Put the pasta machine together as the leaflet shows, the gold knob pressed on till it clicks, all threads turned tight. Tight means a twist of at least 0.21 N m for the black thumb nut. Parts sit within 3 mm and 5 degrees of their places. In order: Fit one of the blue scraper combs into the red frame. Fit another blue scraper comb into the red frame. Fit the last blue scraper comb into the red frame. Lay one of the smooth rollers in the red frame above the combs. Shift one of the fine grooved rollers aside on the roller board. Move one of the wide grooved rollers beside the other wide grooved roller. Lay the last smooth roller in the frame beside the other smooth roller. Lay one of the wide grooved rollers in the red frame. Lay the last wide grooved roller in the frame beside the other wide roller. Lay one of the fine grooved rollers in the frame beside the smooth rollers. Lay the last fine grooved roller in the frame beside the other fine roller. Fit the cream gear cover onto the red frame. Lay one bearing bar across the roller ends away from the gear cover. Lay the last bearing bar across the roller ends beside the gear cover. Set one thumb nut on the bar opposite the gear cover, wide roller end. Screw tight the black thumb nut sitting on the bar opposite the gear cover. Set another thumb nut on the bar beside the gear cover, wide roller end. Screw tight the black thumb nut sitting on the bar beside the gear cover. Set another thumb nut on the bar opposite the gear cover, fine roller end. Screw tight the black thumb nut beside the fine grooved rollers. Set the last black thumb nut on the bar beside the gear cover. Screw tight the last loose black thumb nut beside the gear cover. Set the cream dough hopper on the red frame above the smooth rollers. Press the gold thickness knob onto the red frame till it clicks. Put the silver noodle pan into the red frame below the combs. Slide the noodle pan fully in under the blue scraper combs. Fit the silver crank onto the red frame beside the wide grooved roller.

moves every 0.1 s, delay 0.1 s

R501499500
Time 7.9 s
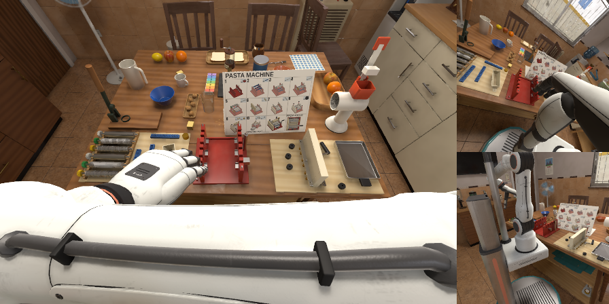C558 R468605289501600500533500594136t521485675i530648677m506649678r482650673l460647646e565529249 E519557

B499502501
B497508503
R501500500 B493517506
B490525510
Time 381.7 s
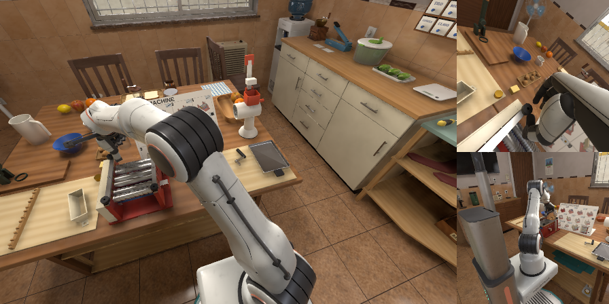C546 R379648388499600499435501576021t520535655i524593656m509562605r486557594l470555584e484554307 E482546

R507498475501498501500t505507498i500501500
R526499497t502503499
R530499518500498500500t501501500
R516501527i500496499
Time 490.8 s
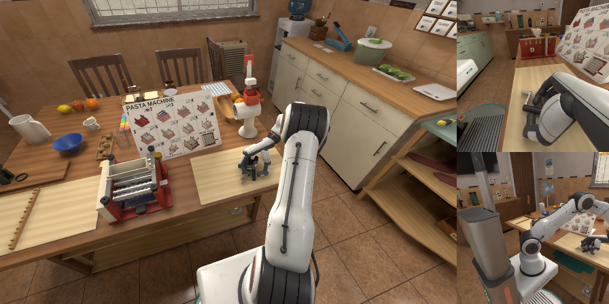C546 R533679384494579439400499509013t524542655i525591656m509562602r486557593l470555584e549571343 E482546

Rt500504500
Rt500504500i501495500
Ri500495500
Rt500503500i500495500
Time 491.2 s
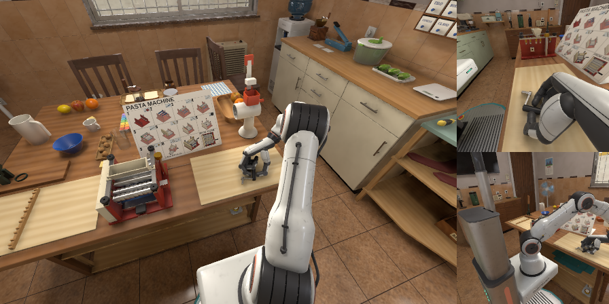C546 R533679384494579439400499509005t524547655i526585657m509562602r486557593l470555584e549570343 E482546

Rt500503500i500495500
Rt500499499i500499499
Rt501507496i502492496m500500501r500500498l501501498
Rt502516492i503485491m500500497r500500496l501501496
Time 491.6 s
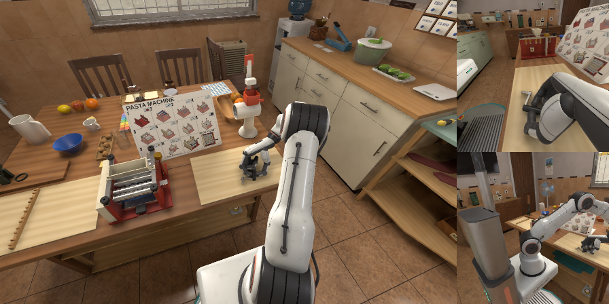C546 R533679384494579439400499509002t525549654i526581656m509562601r486557592l470556583e549570343 E482546

Rt503522489i504480488m500500496
R501503497m500500496r500500496l501501496
Ri504480489m500500496r499500496l501501497
Rm500500496r499500496l500501497
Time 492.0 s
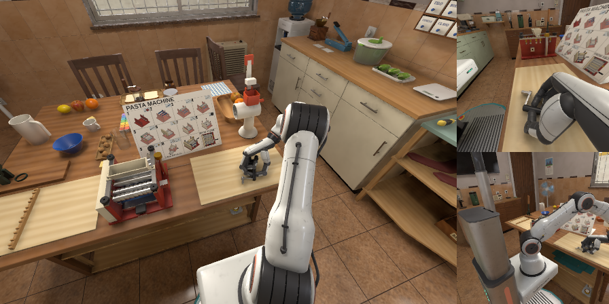C546 R533679384494579439400499508001t525549654i526581656m509562596r486557587l470557578e549571343 E482546

Rm500500496r500501496l500501497
R501501497t502521490m500500496r500501496l500501497
R501492497m500501496r500501496l500501497
R499483497500501499500
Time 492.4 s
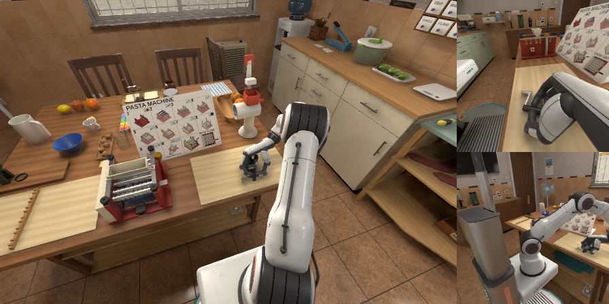C546 R533677383494579438400499509001t524550654i526581656m509563591r486558582l469558575e549570343 E482546

R492477495501504495500m500502498r499501497l500501497
R484478492501508490500t503519491i504481489m500501498r499502498
R479482490501510487500t503521489i504479487
R477486490501511486500r500502499
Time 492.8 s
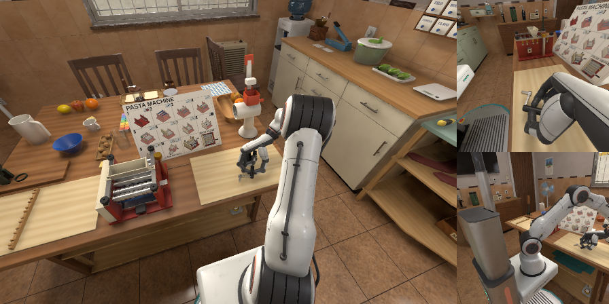C546 R526669380500580440403515521002t525550654i526581657m509564589r485560580l469559572e544558334 E482546

R477488490501512486500r500502499
R478488489500512487500
R478487489499512487500
R477487490498512486500
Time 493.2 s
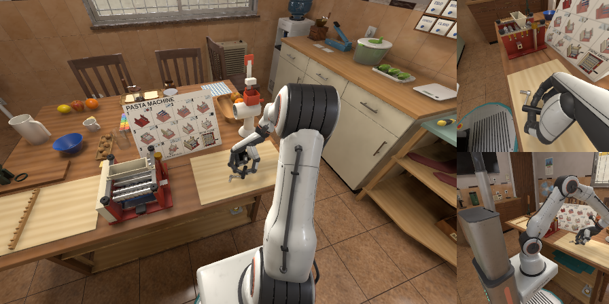C546 R516664375506578437415536537002t525549654i527581657m509564589r486561579l469559572e536547323 E482546

R478489490497511486500
R478490490496511487500
R478491489495512488500
R479492489494512488500
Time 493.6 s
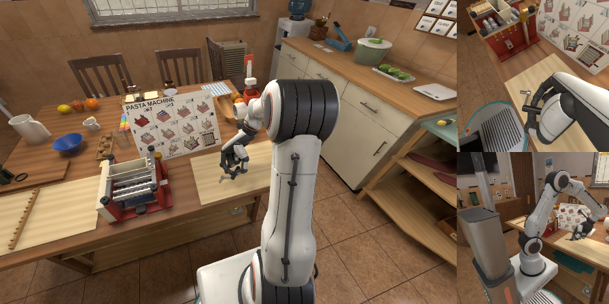C546 R507660371509571430432556547002t525549654i527581657m509564589r486561579l469559572e530543316 E482546

R479494488493511488500
R480497487492511489500
R481499487491512490500
R481500488490511490500
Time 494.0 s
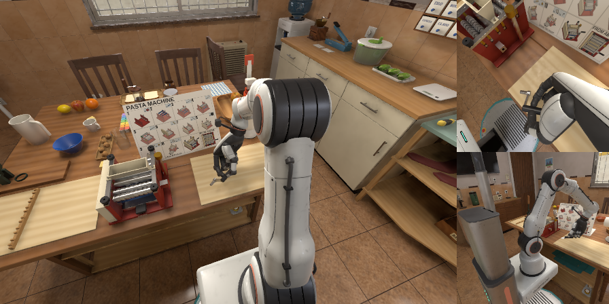C546 R498658365507559420452572549002t525549654i527581657m509564589r486561579l469559572e526542314 E482546

R480500490489511491500
R479500493489512492500
R478500497489511493500
R477499500488511493500
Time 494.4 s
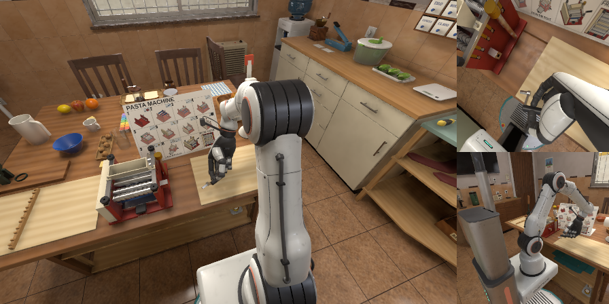C546 R489658362501546411468584544002t525549654i527581657m509564589r486561579l469559572e521546320 E482546

R477498503487512494500
R477498505487512495500
R476499506486512496500
R476499506486512497500
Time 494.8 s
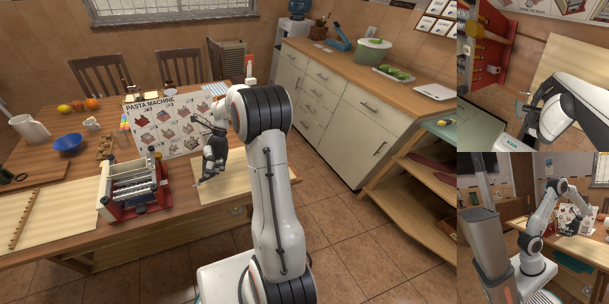C546 R476656364485525404484595527002t525550654i527581657m509564589r486561579l469559572e517553329 E482546

R476498506486512498500
R477498505486511499500
R477499505486512500500
R477499504486512501500
